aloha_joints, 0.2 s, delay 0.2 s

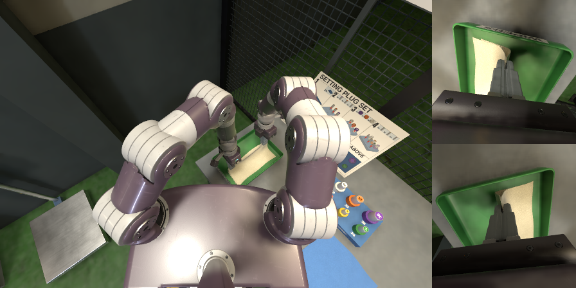R joints 2 48 47 60 -15 36 -116, 437 -235 68, -18 -14 -97, -78 -58 23, 2. L joints -38 50 35 83 42 19 -56, 314 -72 67, -18 -14 -97, 78 58 -23, 3. Torso joints 890. Base. Head 0 63. Camera 6 -2 896, 45 0 -89, 0 -100 0
[-0.666, 0.872, 0.617, 1.453, 0.730, 0.334, -0.979, 0.03, 0.032, 0.844, 0.826, 1.046, -0.263, 0.620, -2.019, 0.03, 0.890, 0.000, 0.000, 0.000, 0.000, 1.101]

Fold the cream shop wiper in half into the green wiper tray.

[-0.550, 0.998, 0.606, 1.312, 0.731, 0.444, -1.084, 0.04, -0.031, 1.071, 0.696, 0.865, -0.268, 0.775, -1.967, 0.04, 0.890, 0.000, 0.000, 0.000, -0.001, 1.101]
